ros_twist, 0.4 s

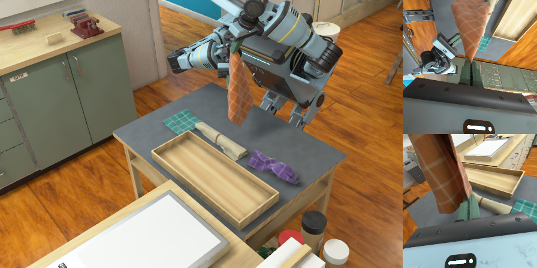R 452 113 1029, 68 64 -35, 68 -73 0, 2. L 478 167 1234, 7 -42 -90, 100 2 7, 3. Base. Camera 1408 1125 1890, -48 -62 -62, -76 65 -6

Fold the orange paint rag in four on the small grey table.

right_twist: {linear: {x: 0.002, y: -0.038, z: 0.010}, angular: {x: -0.09, y: 0.05, z: 0.07}}
right_gripper: {position: 0.005}
left_twist: {linear: {x: 0.004, y: -0.013, z: -0.005}, angular: {x: 0.01, y: -0.03, z: -0.16}}
left_gripper: {position: 0.005}
cmd_vel: {linear: {x: 0.000, y: 0.000}, angular: {z: 0.000}}
